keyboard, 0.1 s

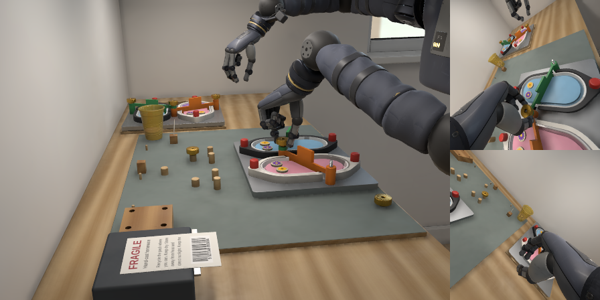R 40 214 1249, -1 100 0, -93 -1 -35, 18, tips 15 31 124, 23 64 125, 6 63 125, -10 41 66, -21 39 60. L 118 288 877, 0 100 -1, 64 -1 -77, 12, tips 16 -28 124, 15 -66 125, 7 -44 70, -10 -40 62, -21 -40 55. Base. Camera 360, -1 33 94, 100 3 0

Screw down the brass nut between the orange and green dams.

R> x1 L> r1 e11 x12 middle 0 0 -2 ring 0 0 -2 little -1 0 -2
